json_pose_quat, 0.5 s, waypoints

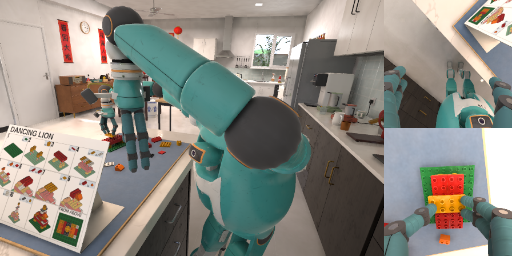R 407 -637 103, -1 -1 -100, 58 -82 0, 37, tips 0 -26 146, 12 28 147, -12 28 147. L 415 147 322, 0 0 -100, 0 -100 0, 126, tips 0 75 145, 12 -74 147, -12 -74 147. Base. Camera 481 560 502, -43 -85 -31, -90 44 4
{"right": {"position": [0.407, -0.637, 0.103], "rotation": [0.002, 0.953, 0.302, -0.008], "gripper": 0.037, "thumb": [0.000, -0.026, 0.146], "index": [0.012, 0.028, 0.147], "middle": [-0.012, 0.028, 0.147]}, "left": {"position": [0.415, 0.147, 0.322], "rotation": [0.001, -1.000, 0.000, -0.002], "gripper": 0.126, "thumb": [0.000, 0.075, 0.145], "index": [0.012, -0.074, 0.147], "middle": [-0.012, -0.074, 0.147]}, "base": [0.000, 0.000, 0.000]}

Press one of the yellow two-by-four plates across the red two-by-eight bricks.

{"right": {"position": [0.407, -0.639, 0.087], "rotation": [0.005, 0.953, 0.302, 0.005], "gripper": 0.022, "thumb": [0.000, -0.007, 0.139], "index": [0.012, 0.013, 0.143], "middle": [-0.012, 0.013, 0.143]}}
